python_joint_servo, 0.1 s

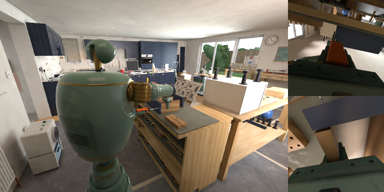R joints 84 29 -91 46 104 -90 -82, 636 -335 923, 10 -13 -99, 79 61 0, 18. L joints 52 17 -96 87 -65 -38 -44, 473 -121 928, 61 -80 1, 80 61 0, 42. Torso joints 366. Base. Camera -514 -424 1431, 91 27 -32, 28 -96 -1
right.servo_j([1.463, 0.501, -1.582, 0.804, 1.818, -1.564, -1.423])
right.gripper.move(0.018)
left.servo_j([0.913, 0.294, -1.680, 1.520, -1.131, -0.655, -0.771])
left.gripper.move(0.042)
torso.move(0.366)
base.move(0.000, 0.000, 0.000)

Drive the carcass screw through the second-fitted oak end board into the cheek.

right.servo_j([1.465, 0.506, -1.583, 0.815, 1.818, -1.566, -1.425])
right.gripper.move(0.001)
left.servo_j([0.913, 0.283, -1.677, 1.507, -1.136, -0.655, -0.766])
left.gripper.move(0.032)
